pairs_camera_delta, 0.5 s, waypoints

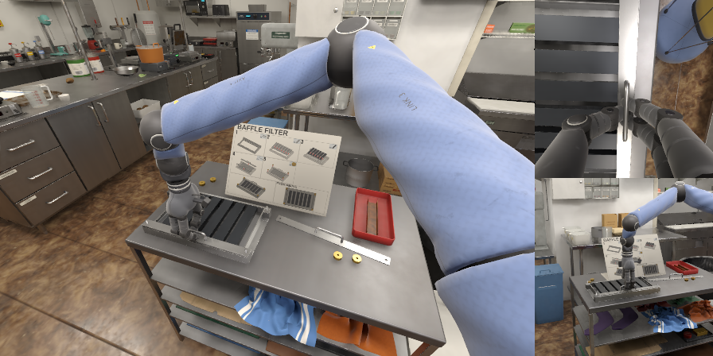R -239 170 745, 0 82 58, -35 54 -76, 0, tips 0 -5 174, 15 4 176, -15 4 176. Head -9 35. Camera 634, 0 -81 -58

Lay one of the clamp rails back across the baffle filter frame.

position x=+0 y=+3 z=+1 grip=+1 thumb thumb_x=+0 thumb_y=+12 thumb_z=-6 index index_x=+0 index_y=-9 index_z=-4 middle middle_x=+0 middle_y=-9 middle_z=-4
